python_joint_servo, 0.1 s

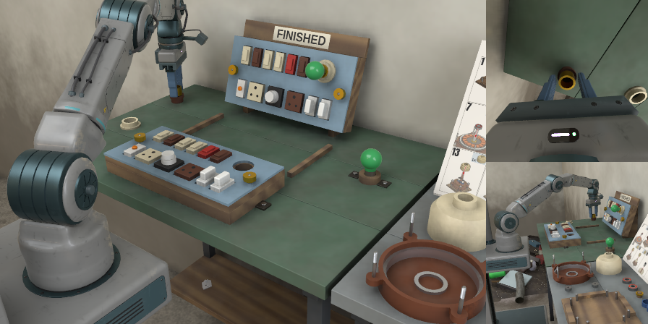R joints -25 57 13 47 -11 77 94, 656 342 37, 0 0 -100, -86 -50 0, 44. Torso joints 398. Camera -324 -735 565, 67 58 -47, 64 -77 -4
arm.servo_j([-0.436, 0.996, 0.219, 0.821, -0.191, 1.339, 1.644])
arm.gripper.move(0.044)
torso.move(0.398)

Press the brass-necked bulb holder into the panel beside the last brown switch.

arm.servo_j([-0.437, 0.997, 0.218, 0.820, -0.191, 1.340, 1.644])
arm.gripper.move(0.018)
